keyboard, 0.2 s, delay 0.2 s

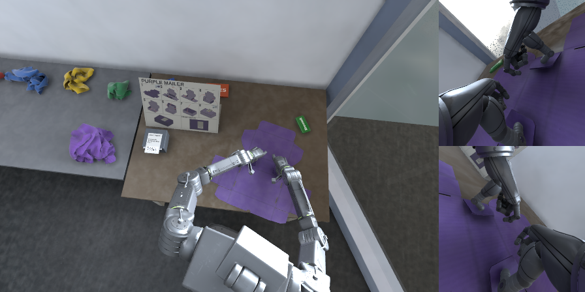R 290 1348 396, -3 99 10, -23 -11 97, 33, tips 13 8 91, 13 69 91, 5 37 62, -8 34 56, -18 33 50. L 201 1349 434, 9 99 6, -83 10 -54, 33, tips 13 -8 91, 13 -69 91, 5 -37 62, -8 -34 56, -18 -33 50. Base. Camera 1374, -1 94 35, 100 1 0

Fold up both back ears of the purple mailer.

R> d19 r15 s34 e2 x1 thumb 1 1 0 L> a38 r17 s12 q1 x1
